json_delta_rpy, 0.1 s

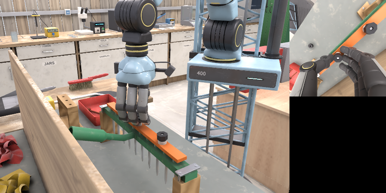R 597 -148 177, 0 0 -100, 99 12 0, 22, tips 0 -23 175, 30 15 176, 0 23 178, -30 16 176. Camera 1210 144 495, -85 -38 -36, -40 92 -1

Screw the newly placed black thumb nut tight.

{"arm": {"position": {"x": 0.0, "y": 0.2, "z": -0.4}, "rotation": {"roll": -0.2, "pitch": -0.1, "yaw": -10.0}, "grip": 0.05}}
